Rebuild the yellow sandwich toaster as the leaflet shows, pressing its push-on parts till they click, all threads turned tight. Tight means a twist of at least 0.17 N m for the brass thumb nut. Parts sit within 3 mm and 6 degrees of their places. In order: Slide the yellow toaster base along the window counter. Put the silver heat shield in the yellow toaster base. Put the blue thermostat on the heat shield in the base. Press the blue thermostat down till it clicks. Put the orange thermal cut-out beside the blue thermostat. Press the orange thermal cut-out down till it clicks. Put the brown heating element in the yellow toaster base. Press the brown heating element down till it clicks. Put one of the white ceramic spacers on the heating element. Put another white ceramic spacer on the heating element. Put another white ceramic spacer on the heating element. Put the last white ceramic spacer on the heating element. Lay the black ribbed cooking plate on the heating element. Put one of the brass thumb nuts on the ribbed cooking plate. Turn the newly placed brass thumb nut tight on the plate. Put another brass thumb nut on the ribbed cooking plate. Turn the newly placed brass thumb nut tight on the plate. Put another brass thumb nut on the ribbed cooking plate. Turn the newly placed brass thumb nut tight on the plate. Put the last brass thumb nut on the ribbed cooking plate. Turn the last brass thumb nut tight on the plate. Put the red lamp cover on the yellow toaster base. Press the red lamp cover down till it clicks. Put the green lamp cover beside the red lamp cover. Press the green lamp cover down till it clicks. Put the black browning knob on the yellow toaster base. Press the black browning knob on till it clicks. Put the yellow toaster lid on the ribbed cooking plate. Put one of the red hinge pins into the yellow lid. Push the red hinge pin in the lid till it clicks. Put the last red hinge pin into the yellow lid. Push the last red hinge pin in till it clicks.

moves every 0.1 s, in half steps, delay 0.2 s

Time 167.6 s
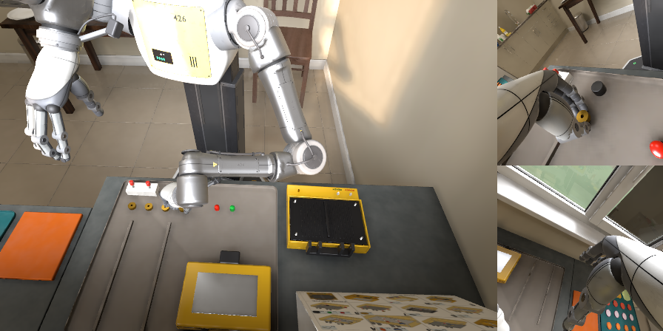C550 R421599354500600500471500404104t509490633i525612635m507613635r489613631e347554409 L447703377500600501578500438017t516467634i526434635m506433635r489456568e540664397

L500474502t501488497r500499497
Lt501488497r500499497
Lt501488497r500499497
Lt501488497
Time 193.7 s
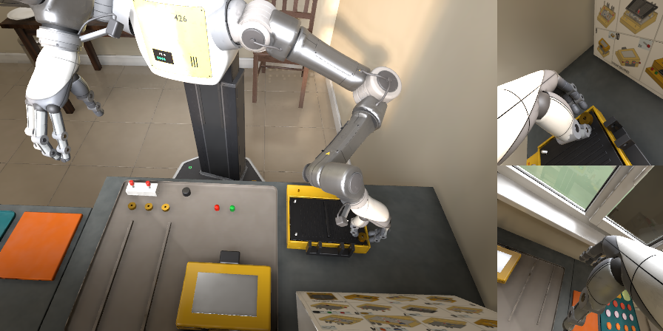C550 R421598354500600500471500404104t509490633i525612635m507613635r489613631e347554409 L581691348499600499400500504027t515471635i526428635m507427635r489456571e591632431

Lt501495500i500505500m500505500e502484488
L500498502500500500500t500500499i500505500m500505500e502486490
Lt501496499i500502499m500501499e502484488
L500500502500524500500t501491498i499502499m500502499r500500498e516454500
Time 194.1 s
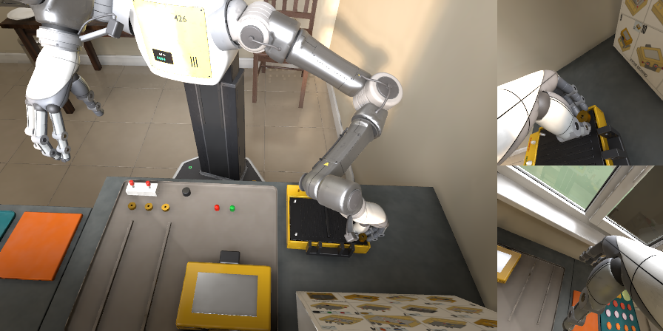C550 R421598354500600500471500404104t509490633i525612635m507613635r489613631e347553409 L580692348501600500401501485019t515468635i526433636m507432636r489456571e589629425

L500498502500570500500t501491498r500500497
L499498504500602500500t501492498m500502499r500500497
L501498506500614500500t501492498r500500497
L501496504498616502500t501493498m500503498r500500497
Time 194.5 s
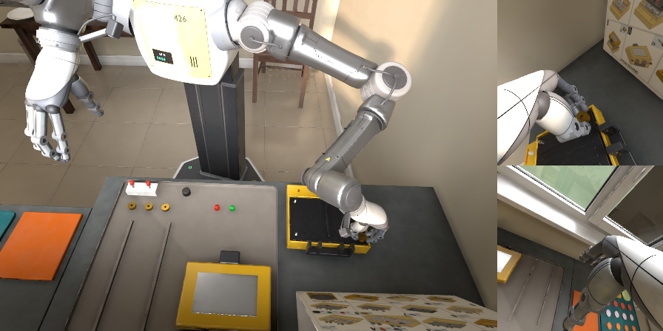C550 R421599354500600500471500404104t509490633i525612635m507613635r489613631e347554409 L580692347501600500400501508018t516468635i525434635m507433636r489456569e593619427

L502498502498616502500t501493498r500500497
L502498502500616500500
L502496502500618500500m500502499r500499498
L502496502498616502500
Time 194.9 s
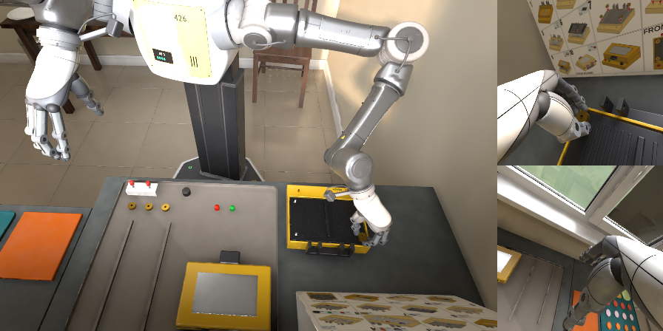C550 R421598354500600500471500404104t509490633i525612635m507613635r489613631e347554409 L580692347501600500448500585018t516468634i525434635m507433635r489456565e599593439

L502498502498616502500
L502494502498592502500t500496500i500501500m500501500
L502490502500546502500t500501500i500501500m500500501r500501501
L502488502500488502500i500499500m500499500
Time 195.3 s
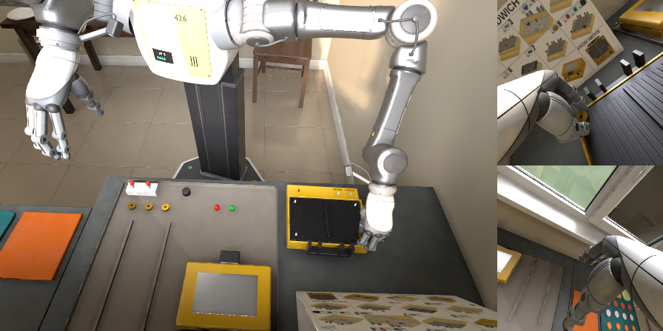C550 R421598354500600500471500404104t509490633i525612635m507613635r489613631e347554409 L580692347501600500529500596018t516468634i525434635m507433635r489455564e598584436

L502484502498434500500t500501500e508506529
L499482506498400500500i500498500m500498500e508516528
L499486504498388500500t500501500m500498500e505530509
L497494504500386500500t500502500i500496500m500497500r500500501
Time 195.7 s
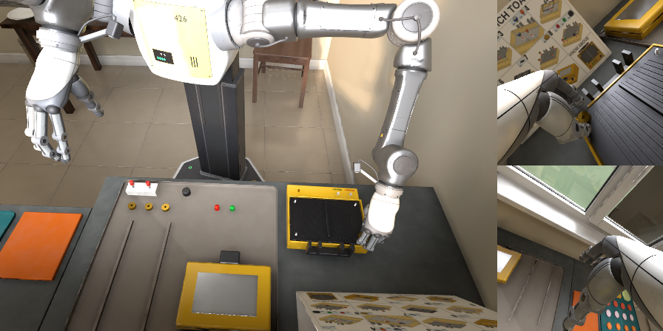C550 R421599354500600500471500404104t509490633i525612635m507613635r489613631e346554409 L581691347500600500518500598021t515469634i526432636m507432635r489456564e598584438

L498498502500386498500i500496500m500497500r500500504
L498498502502386498500r500500505
L495498503502386498500r500500505
L493500503502386498500e471620439
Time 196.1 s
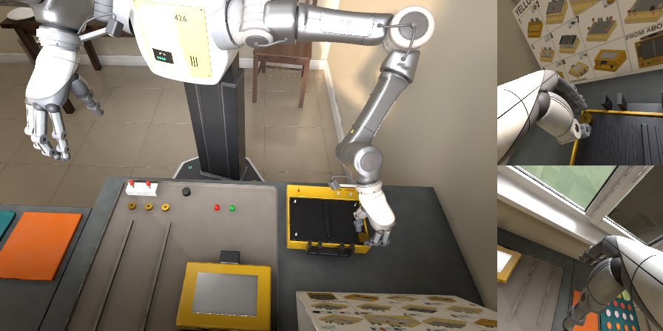C550 R421598354500600500471500404104t509490633i525612635m507613635r489613631e347554409 L581690347499600499439501579026t515471635i525429636m507429635r489456566e599594438

L493504503502386498500
L494508501502408498500t501495500i500504500m500503500r500500501
L494510501502454498500t501494500i500506500m500505500
L496508501502488498500t501497500i500506500m500505500
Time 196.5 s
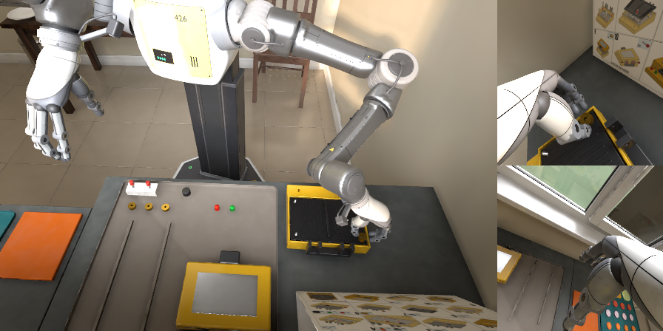C550 R421598354500600500471500404104t509490633i525612635m507613635r489613631e347554409 L581690348500600499400500506027t515471635i525428636m507428635r489456571e594618428

Lt500500499i500506500m500505500
Li500501500m500505500
Li500501499m500505500
Lt500497500i500504499m500501500
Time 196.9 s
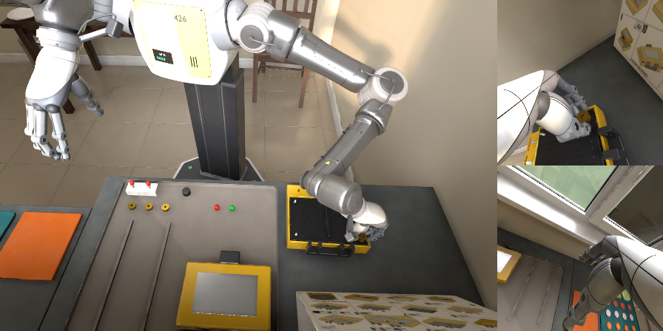C550 R421598354500600500471500404104t509490633i525612635m507613635r489613631e346554409 L580692348501600500401501485019t515469635i526433636m507433635r489456571e591625424

Lt501493499i499506499m500501499r500500498
Lt501493499r500500497
Lm499503498r500500497e494512497
Lt500495499r500500497e487540506
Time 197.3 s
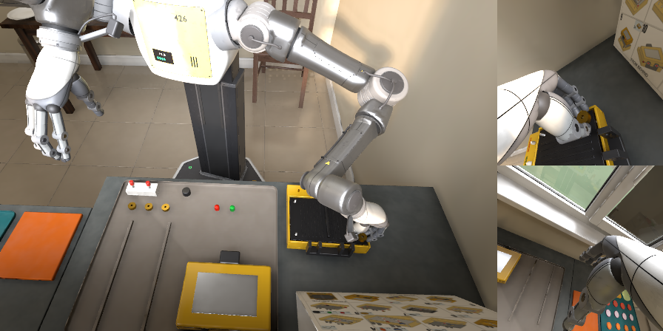C550 R421598354500600500471500404104t509490633i525612635m507613635r489613631e347554409 L580692348501600500401501485018t515468634i526434636m507435636r489456570e591625423

L498498502r500500497e480564511
Lt500494499r500500497e474574512
L498498502t500494498r500499497e468572509
Lt500494498e473554506
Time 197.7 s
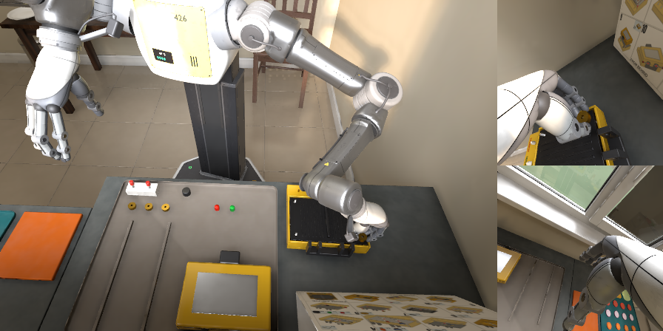C550 R421599354500600500471500404104t509490633i525612635m507613635r489613631e347554409 L580692348500600500401500485018t515468634i526434636m506435635r489456567e589632425

hold
hold
hold
L500498502500546500500e539438522
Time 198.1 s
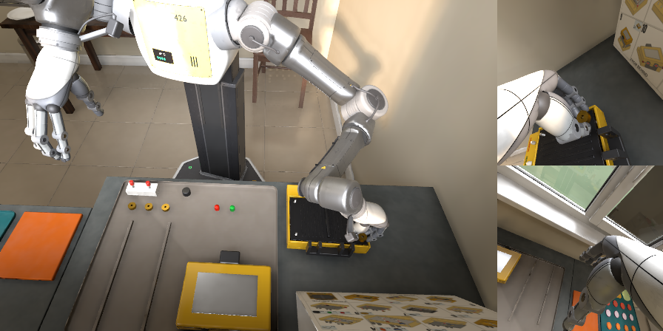C550 R421598354500600500471500404104t509490633i525612635m507613635r489613631e346554409 L580692348500600500401500485017t515468634i526434636m506435635r489455564e584642428

L500498502500592500500t500494499i499506498
L499496504500612500500t500494499m501502499e560390568
L499496504500616502500t500494499m501501500
L499498504500616502500t500494499
